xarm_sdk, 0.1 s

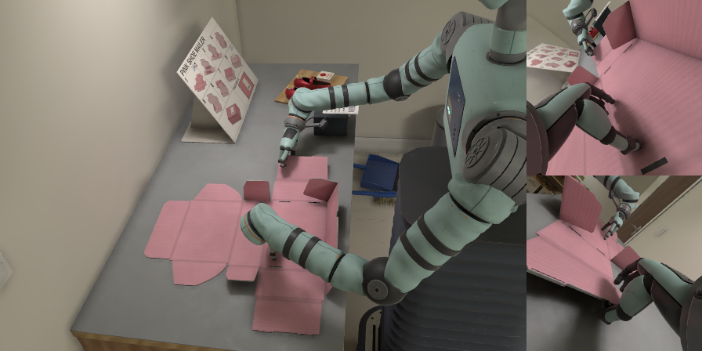R 475 -221 18, 10 28 -95, 30 90 30, 18, tips 14 17 91, 14 59 92, 5 37 62. L 466 83 13, 1 -2 -100, -16 99 -2, 53, tips 17 7 103, 13 -80 106, 5 -37 63. Base. Camera 255 884 937, 20 -74 -64, -98 -19 -8
right.set_servo_cartesian([475.2, -221.1, 18.4, 162.5, 0.1, 161.4])
right.set_gripper_position(193)
right.move_thumb(13.7, 17.0, 90.7)
right.move_index(14.0, 59.0, 91.7)
right.move_middle(4.7, 36.9, 62.2)
left.set_servo_cartesian([466.1, 83.2, 13.1, -178.9, 0.4, -170.8])
left.set_gripper_position(555)
left.move_thumb(17.0, 6.9, 102.6)
left.move_index(13.2, -79.9, 105.8)
left.move_middle(5.0, -36.8, 62.6)
base.move(0.0, 0.0, 0.0)

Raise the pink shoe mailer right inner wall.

right.set_servo_cartesian([468.4, -221.2, 26.5, 158.2, -0.3, 163.9])
right.set_gripper_position(151)
right.move_thumb(14.2, 20.0, 90.7)
right.move_index(14.6, 54.0, 91.7)
left.set_servo_cartesian([465.2, 83.9, 1.9, -179.9, 0.1, -170.8])
left.set_gripper_position(532)
left.move_thumb(18.3, 6.0, 102.7)
left.move_index(14.1, -78.4, 106.1)
left.move_middle(5.0, -36.8, 62.9)
base.move(0.0, 0.1, 0.0)
